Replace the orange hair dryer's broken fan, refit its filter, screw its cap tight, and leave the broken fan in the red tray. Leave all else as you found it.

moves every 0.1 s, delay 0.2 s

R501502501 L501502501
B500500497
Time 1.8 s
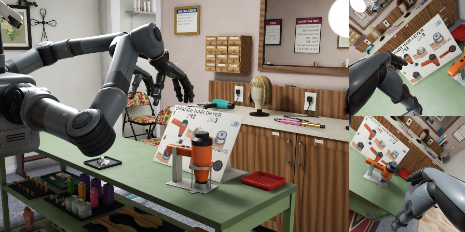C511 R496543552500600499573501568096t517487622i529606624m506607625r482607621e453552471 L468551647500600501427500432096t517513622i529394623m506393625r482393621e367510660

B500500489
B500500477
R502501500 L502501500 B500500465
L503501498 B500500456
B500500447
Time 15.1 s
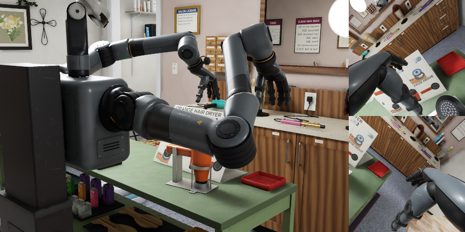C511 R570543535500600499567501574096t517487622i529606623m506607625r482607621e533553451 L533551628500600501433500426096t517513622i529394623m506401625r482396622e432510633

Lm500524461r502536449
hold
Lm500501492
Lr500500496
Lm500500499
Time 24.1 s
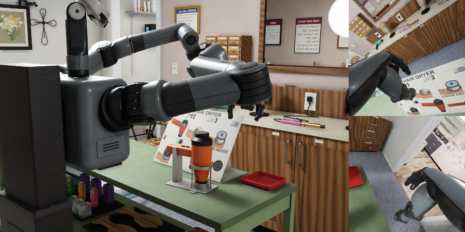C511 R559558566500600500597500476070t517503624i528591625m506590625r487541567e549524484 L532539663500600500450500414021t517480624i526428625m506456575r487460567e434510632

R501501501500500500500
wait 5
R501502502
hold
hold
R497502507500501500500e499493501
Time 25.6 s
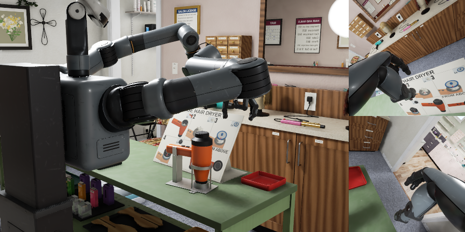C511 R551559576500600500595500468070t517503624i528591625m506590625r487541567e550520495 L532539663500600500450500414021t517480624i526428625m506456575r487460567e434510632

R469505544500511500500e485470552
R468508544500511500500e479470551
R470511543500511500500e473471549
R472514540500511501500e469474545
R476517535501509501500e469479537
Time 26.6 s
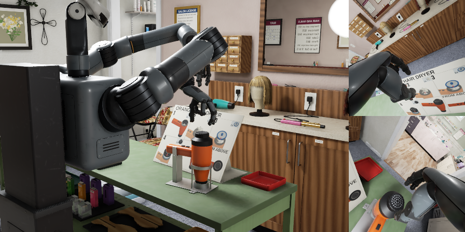C511 R527572610500600499578500437070t517503624i528591625m506590625r487541567e527501544 L531539663500600500450500413021t517480624i526428625m506456575r487460567e434510632

R501506502e497492497
hold
R500502501
hold
hold
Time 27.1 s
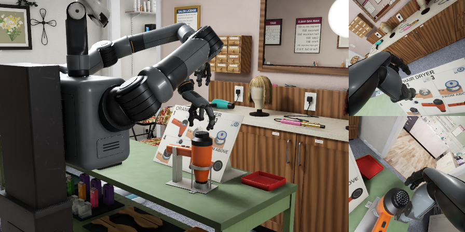C511 R527575610500600500577500436070t517503624i528591625m506590625r487541567e525501545 L532539663500600500450500414021t517480624i526428625m506456575r487460567e434510632

hold
R505507499t500504500i500495500m500495500e498490494
R508513497e496488494
R505515498m500495500e497491495
R502514500t500503500i500495500m500495500
R501511501t500503500i500495500m500495500
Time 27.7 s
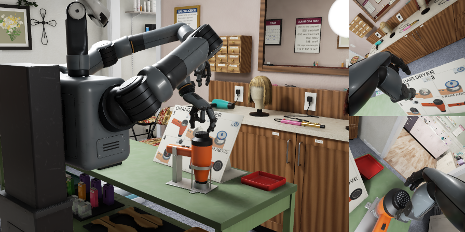C511 R528579609500600500577500436063t517506624i527586625m506586625r487541567e525500545 L532539663500600500450500414021t517480624i526428625m506456575r487460567e434510632

R501509501t500503500i500495500m500495500
Rt500504500i500495500m500495500
Ri500495500m500495500
Rt500504500i500495500m500495500
Rt500504500i500495500m500500499
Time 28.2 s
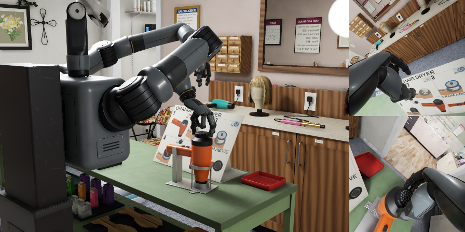C511 R529582609500600500577500436051t517511624i526579625m506579625r487541567e525501546 L532539663500600500450500414021t517480624i526428625m506456575r487460567e434510632

Rt499500500i500499500m500499500
Rt500512498i500494499m500493498r500500499
Rt502525496i499488498m500487497r500500497
Rt503534492i499483497m500483495
R501501502500496500500i499483496m500483495r500500497
R501501502500489500500t503534491i498481496m500481495r500500497
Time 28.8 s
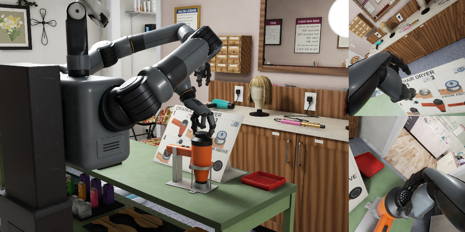C511 R529583609500600500577500436046t517514624i526576625m506577624r487541564e525501546 L532539663500600500450500414021t517480624i526428625m506456575r487460567e434510632

R501501501500480500500r500500497
R501501501500470500500t501534491r500500497
R501501502500459500500
R501500502500450499500t495535491m500484495r500501497
R501500501500446499500
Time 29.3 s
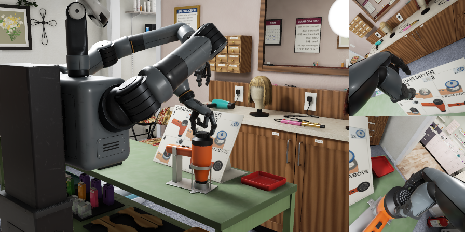C511 R529582609499600500597501476045t522515624i526576625m506575625r487541560e529498538 L531539663500600500450500414021t517480624i526428625m506456575r487460567e434510632

R502500501501446500500
R502500500501446500500m500482494r500501498e521501445
R502500500500447499500
R503500500500447499500e513506451
R503500500501448500500t504535491
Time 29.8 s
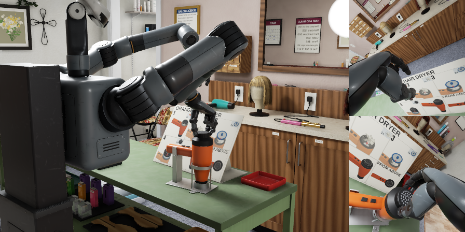C511 R528582609500600499571501570045t515514624i526575625m506577625r486542557e541500515 L531539663500600500450500413021t517480624i526428625m506456575r487460567e434510632

R503500501501456500500
R504500501500465500500e498494482
R504500501500468501500e495491490
R503501502500469501500e500500492
R503501502500470500500e509516491
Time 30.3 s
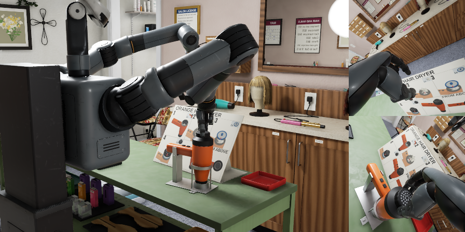C511 R528582608500600499500501600045t516514624i526576625m506577625r486542556e542501505 L532539663500600500450500414021t517480624i526428625m506456575r487460567e434510632

R503501502500471500500e514528492
R504501501500469501500e514533496
R503501501499461501500e513538504
R503501501499454500500
R503501502499450501500
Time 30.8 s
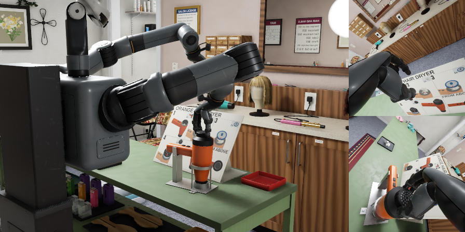C511 R528582608501600500434501575045t517514624i526576625m506577625r486542556e549517506 L531539663500600500450500414021t517480624i526428625m506456575r487460567e434510632

R502501502499448501500
R502501502499447501500e492512541
R501501501499447500500
R500502502499449500500
R500502502499454500500e483497534
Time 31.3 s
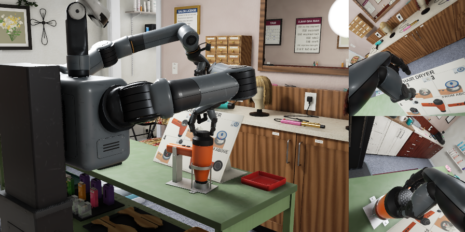C511 R528582608500600501401500487045t517514624i526576625m506577625r486542556e547529528 L532539663500600500450500414021t517480624i526428625m506456575r487460567e434510632

R501501502499471499500
R501502501499489499500
hold
hold
R502502502499500500500
